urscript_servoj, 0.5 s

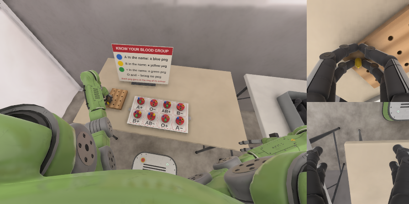R joints 60 -26 78 58 126 141 -24, 270 -527 110, 0 0 -100, 1 100 0, 126, tips 18 -74 147, 18 74 147, -18 74 147, -18 -74 147. L joints 31 -4 54 50 137 125 -116, 464 425 39, 0 0 -100, 74 -67 0, 0, tips 18 8 147, 18 -6 147, -18 -13 147, -18 15 147. Torso joints 735. Base. Camera 97 11 766, 49 8 -87, 16 -99 0
servoj([1.0490, -0.4544, 1.3556, 1.0051, 2.1907, 2.4583, -0.4252]) # right
rq_move(0) # right
set_thumb([0.018, -0.074, 0.147]) # right
set_index([0.018, 0.074, 0.147]) # right
set_middle([-0.018, 0.074, 0.147]) # right
set_ring([-0.018, -0.074, 0.147]) # right
servoj([0.5356, -0.0748, 0.9421, 0.8800, 2.3827, 2.1729, -2.0324]) # left
rq_move(255) # left
set_thumb([0.018, 0.008, 0.147]) # left
set_index([0.018, -0.006, 0.147]) # left
set_middle([-0.018, -0.013, 0.147]) # left
set_ring([-0.018, 0.015, 0.147]) # left
set_torso([0.735])
set_base([0.000, 0.000, 0.0000])

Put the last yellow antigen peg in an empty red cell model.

servoj([0.5357, -0.0856, 0.9851, 0.8794, 2.3523, 2.2224, -2.0628]) # left
set_thumb([0.018, -0.002, 0.141]) # left
set_index([0.018, 0.010, 0.138]) # left
set_middle([-0.018, 0.007, 0.138]) # left
set_ring([-0.018, -0.004, 0.139]) # left
set_base([0.000, 0.000, -0.0001])
